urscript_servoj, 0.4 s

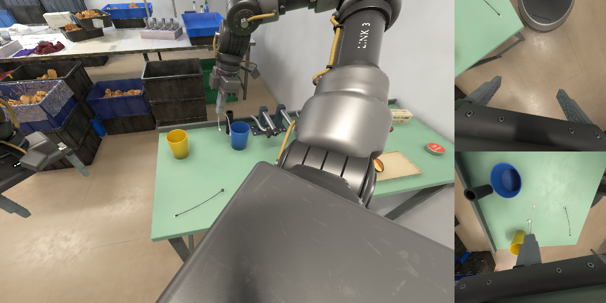R joints -10 120 7 117 -59 28 76, 403 -481 231, 12 17 -98, -83 56 0, 0. L joints 134 -14 -137 84 -33 47 -165, 526 -35 229, 0 0 -100, 0 100 0, 110. Torso joints 683. Camera 94 -67 579, 38 -57 -73, -83 -56 0
servoj([-0.1667, 2.1019, 0.1296, 2.0495, -1.0321, 0.4916, 1.3295]) # right
rq_move(255) # right
servoj([2.3319, -0.2528, -2.3877, 1.4671, -0.5722, 0.8206, -2.8735]) # left
rq_move(0) # left
set_torso([0.683])

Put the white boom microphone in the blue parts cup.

servoj([-0.0777, 2.0728, -0.0174, 1.8852, -1.1062, 0.5445, 1.0859]) # right
rq_move(254) # right
